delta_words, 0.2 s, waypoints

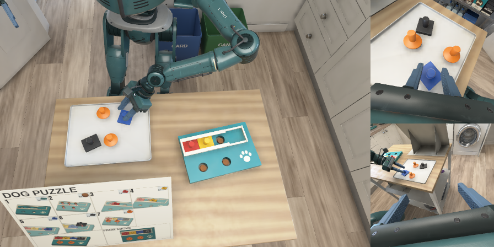R -582 633 595, 47 51 -72, -84 0 -55, 110. L -179 827 402, -61 72 -33, -47 1 88, 40. Base. Camera 876, 6 91 40, 100 -7 0

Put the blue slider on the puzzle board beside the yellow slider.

R right 0 L down 15 tipaway 0 close 40 B500500500
